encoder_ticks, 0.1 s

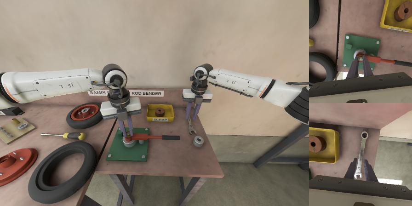R joints 91 43 -91 78 -89 90 -131, 547 -279 39, 0 0 -100, -23 -97 0, 29. L joints 101 22 -97 94 -79 87 -101, 453 60 78, 0 0 -100, 13 -99 0, 16. Torso joints 290. Base. Camera 156 -13 454, 79 -12 -60, -15 -99 0
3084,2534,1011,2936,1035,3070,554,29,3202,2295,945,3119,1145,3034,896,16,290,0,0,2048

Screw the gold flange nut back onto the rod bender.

3084,2533,1011,2935,1035,3070,554,29,3189,2300,962,3124,1129,3044,661,27,290,0,0,2048
